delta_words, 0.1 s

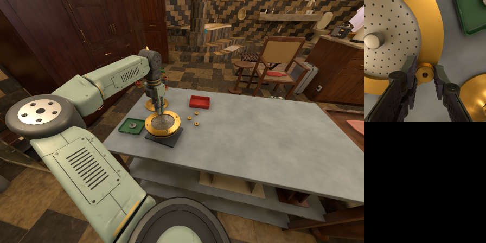R -128 404 515, 0 100 0, -82 0 57, 22. Base. Head -3 44. Camera 525, 0 69 72, 100 0 0

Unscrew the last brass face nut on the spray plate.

R near 1 ccw 29 close 22 B500500500 E500500
